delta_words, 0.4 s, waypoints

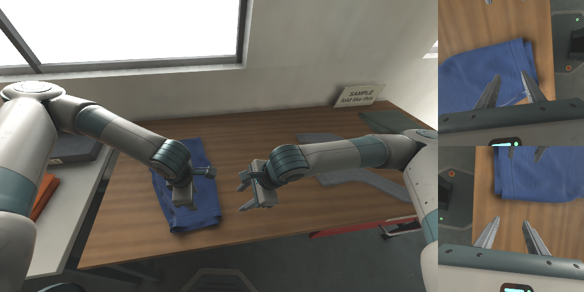R 82 544 262, -30 95 12, -6 -14 99, 58. L -90 543 260, 7 99 10, 11 10 -99, 52. Base. Head 2 46. Camera 1440, 0 72 69, 100 0 0

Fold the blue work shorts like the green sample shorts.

R right 0 L right 0 B450502590 E501500
